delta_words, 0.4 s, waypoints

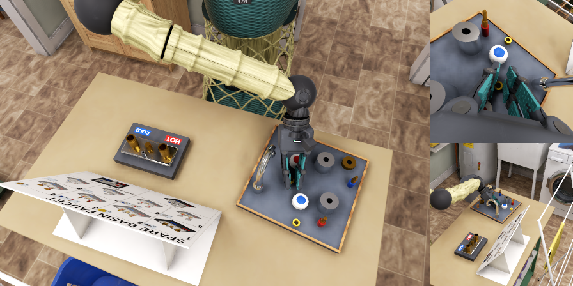R 153 790 326, -2 76 -64, -100 0 2, 17. Camera 834, -6 87 49, 100 7 0

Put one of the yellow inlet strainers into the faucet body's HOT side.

R left 2 up 20 close 2
